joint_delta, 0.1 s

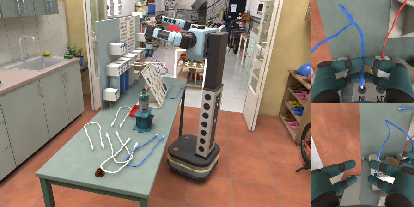R joints 102 27 -87 67 96 -99 -70, 579 -165 361, 4 1 -100, -35 94 0, 22, tips 19 -19 110, 19 19 109, -19 19 109, -19 -19 109. L joints 101 15 -106 76 104 -80 -13, 525 42 238, -1 0 -100, -33 94 0, 0, tips 18 8 108, 19 -6 106, -19 -11 107, -19 10 107. Torso joints 793. Base. Camera -715 1839 722, 50 -77 -40, -83 -55 3

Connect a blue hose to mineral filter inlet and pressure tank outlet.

R500500500500500500500499t500500500i500501500m500500500r500500500 L494501497499493507499500t500487488i500515486m500518484r500482483 B500500500
